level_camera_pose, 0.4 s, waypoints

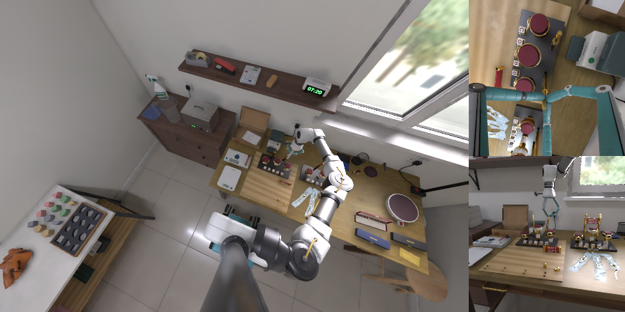R 420 1095 520, 0 100 0, 61 0 79, 3, tips 0 -11 167, 5 3 166, -6 4 168. Base. Camera 1257, 0 91 42, 100 0 0
R605774380500600500561500579003t500500500i500500500m500500500 B500500500

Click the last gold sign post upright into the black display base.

R605775380500600500561500579000t500504498i498499499m505495497
